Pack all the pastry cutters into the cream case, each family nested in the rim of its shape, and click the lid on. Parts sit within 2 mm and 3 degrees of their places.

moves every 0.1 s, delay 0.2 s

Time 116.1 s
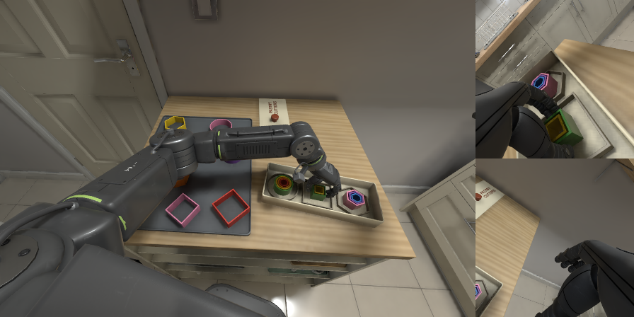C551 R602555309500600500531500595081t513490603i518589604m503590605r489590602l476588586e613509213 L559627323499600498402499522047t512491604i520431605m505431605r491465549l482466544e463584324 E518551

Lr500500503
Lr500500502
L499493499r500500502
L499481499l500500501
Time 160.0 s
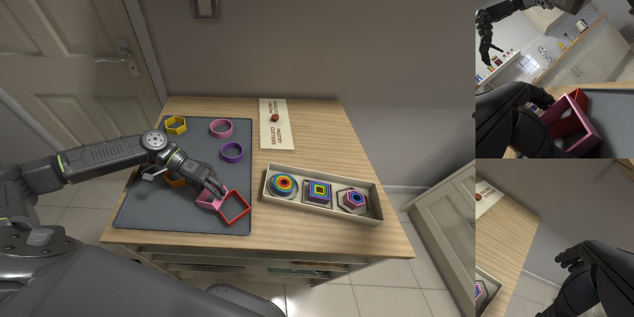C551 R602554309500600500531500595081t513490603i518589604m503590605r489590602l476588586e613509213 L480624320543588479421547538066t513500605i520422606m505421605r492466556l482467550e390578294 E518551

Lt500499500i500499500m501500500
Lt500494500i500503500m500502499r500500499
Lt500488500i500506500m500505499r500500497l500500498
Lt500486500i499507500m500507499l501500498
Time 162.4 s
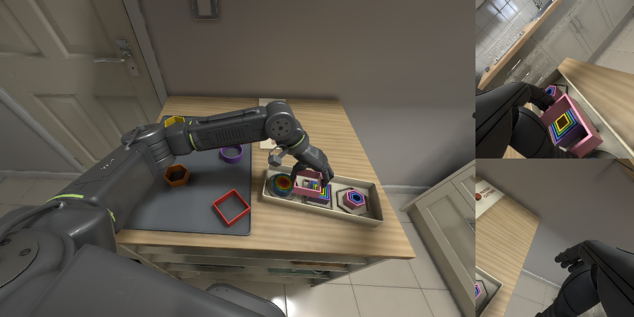C551 R602555309500600500531500595081t513490603i518589604m503590605r489590602l476588586e613509213 L551612324504600498404504526061t513498604i520425605m505424605r492466548l482465544e455582326 E518551

L514508500
hold
L500501500501500500500
hold
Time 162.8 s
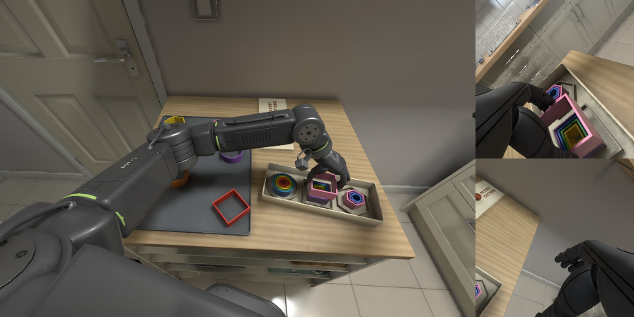C551 R601554309500600500531500595081t513490603i518589604m503590605r489590602l476588586e612509213 L559615324500600499403500524061t513498604i520425605m505424605r492466548l482465544e463581325 E518551

hold
L500502499
L500505499501499500500
L500507500
L499509500
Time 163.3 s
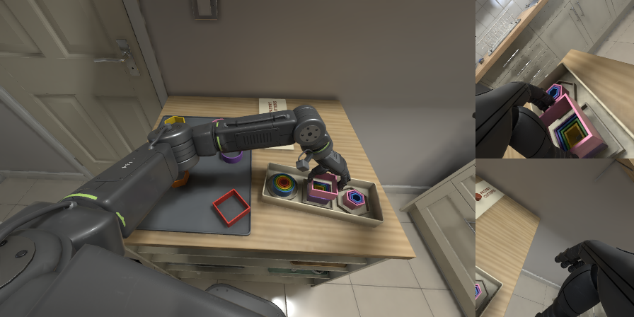C551 R602554309500600500531500595081t513490603i518589604m503590605r489590602l476588586e613509213 L559616324500600500403500524061t513498604i520425605m505424605r492466548l482465544e464582325 E518551

L499510500
L499512499501500500500
L499513499
L499515499
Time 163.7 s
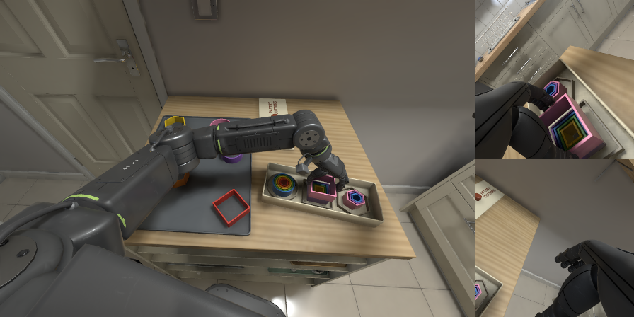C551 R602554309500600500531500595081t513490603i518589604m503590605r489590602l476588586e613509213 L559619324500600501403500523061t513498604i520425605m505424605r492466548l482465544e464583324 E518551

L498515499
L498514499
L498511500
L499508500
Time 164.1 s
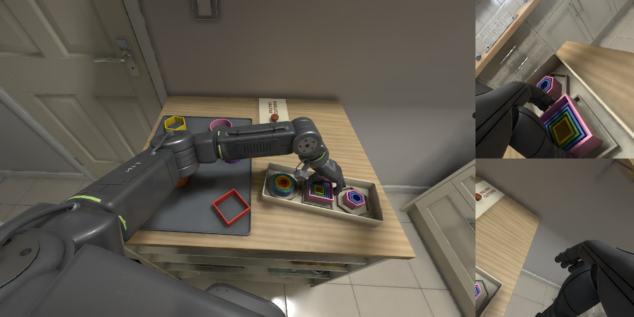C551 R602554309500600500531500595081t513490603i518589604m503590605r489590602l476588586e613509213 L559625324500600501403499523061t513498604i520425605m505424605r492466548l482465544e463585323 E518551

hold
hold
hold
Lt500492500i500504500m500504499
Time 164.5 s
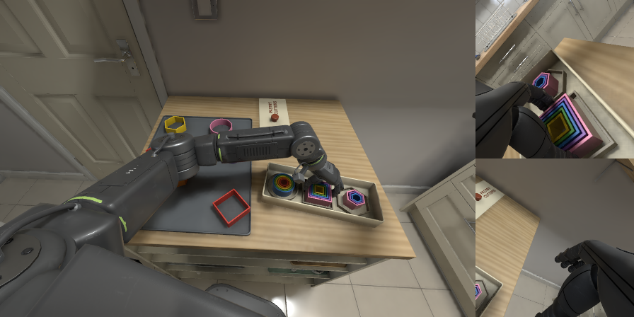C551 R602554309500600500531500595081t513490603i518589604m503590605r489590602l476588586e613509213 L559626324500600502403500523062t513499604i520425605m505424605r492466548l482465544e463586323 E518551

Lt501500500i500501500m500501500
Lt500501500i500499500m500499500
Lt500501500i500498500m500498500
Lt500501500i500497500m500497500
Lt500502500i500497500m500497500
Lt500505500i500492500m500492500r500500502l500500501
Lt500503500i500492500m500491500r500501503l500500503
Li500497500m500491500l500501503
Lm500490500r500500505l501502503
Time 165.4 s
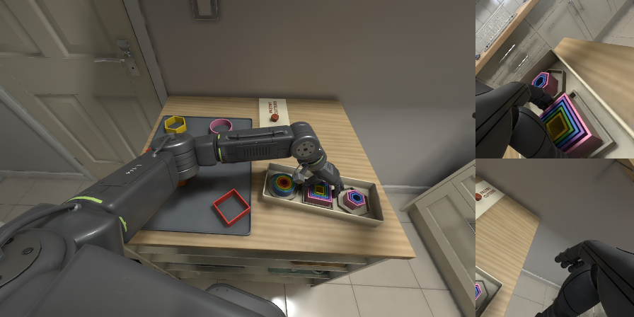C551 R602554309500600500531500595081t513490603i518589604m503590605r489590602l476588586e613509213 L559627324500600502403499523074t513505604i520415605m505421605r492466550l482465545e463586323 E518551

L500494499r500500504l501502503
L500485499m500490499
L494476503500498500500m500493499r500500502
L482469509500496500500m500502500l500500501
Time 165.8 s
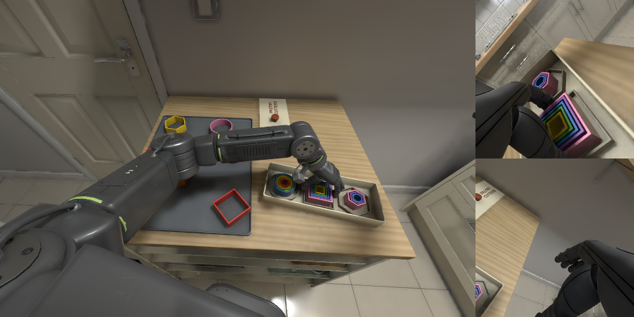C551 R602555309500600500531500595081t513490603i518589604m503590605r489590602l476588586e613509213 L559625324500600502403499523078t513505604i520416605m505413605r492467554l482468549e464586323 E518551

L468470519499492500500m500505500
L455477526499490500500
L447485532499487500500m500502500
L443490534500486500500
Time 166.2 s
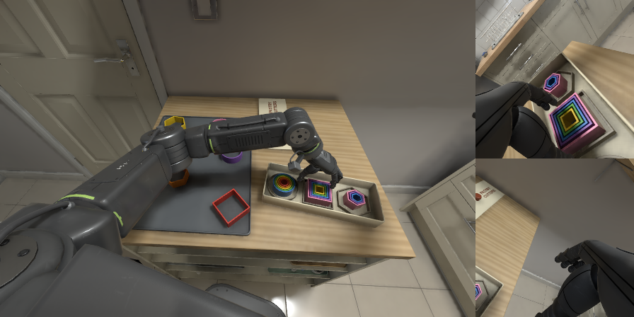C550 R603550306500600500532500595081t513490603i518589604m503590605r489590602l476588586e613505210 L553612327500600501402500518076t513505604i520416605m505415605r492467555l482468550e457578324 E518551

L441493535500486500500
L441496535500486500500
L441498535500486500500
L441499535499486500500
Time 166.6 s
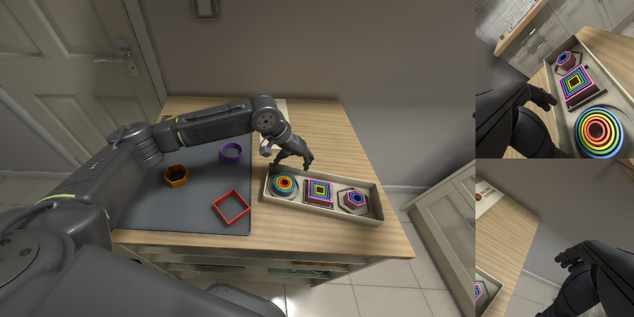C551 R602554309499600500531500595081t513490603i518589604m503590605r489590602l476588586e613509213 L530613342500600501400500498076t513505604i520416605m505416605r492467555l482468550e438581325 E518551

L441501535499486501500
L441502536499486501500
L443505534500486501500
L446507532500487500500
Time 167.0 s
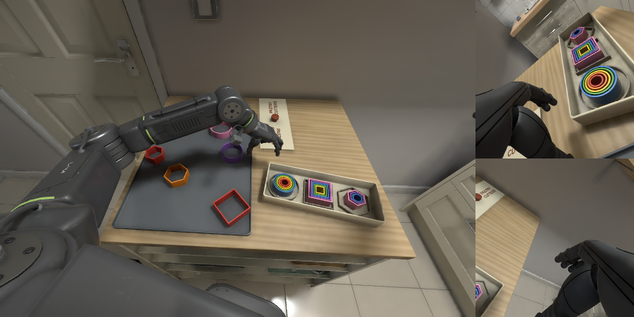C551 R602554309500600500531500595081t513490603i518589604m503590605r489590602l476588586e613509213 L514614352500600500401500484076t513505604i520416605m505416605r492467555l482468550e423580321 E518551

L454510527500489500500
L465512521500492500500
L477511513500494500500
L488507506
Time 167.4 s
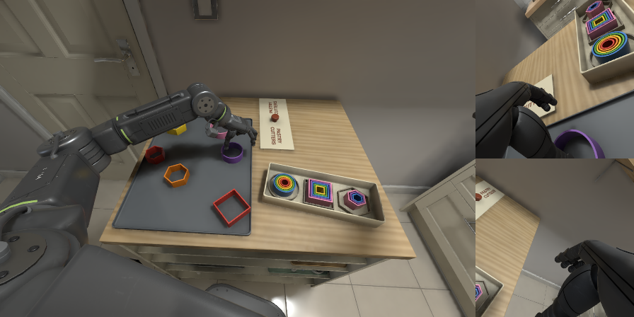C551 R602554309500600500531500595081t513490603i518589604m503590605r489590602l476588586e613509213 L498617362500600499404500471076t513505604i520416605m505416605r492467555l482468550e413579317 E518551

L495503502
hold
hold
hold
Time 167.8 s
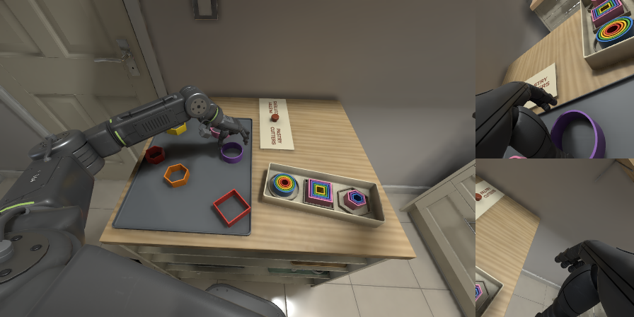C551 R602554309500600500531500595081t513490603i518589604m503590605r489590602l476588586e613509213 L495619364500600500405500469076t513505604i520416605m505416605r492467555l482468550e412579315 E518551

L499502499t500505499i500496499m500496500
L498506499t500506499i500495499m500494500
L498510499
L498512499
L498514499
L499515499
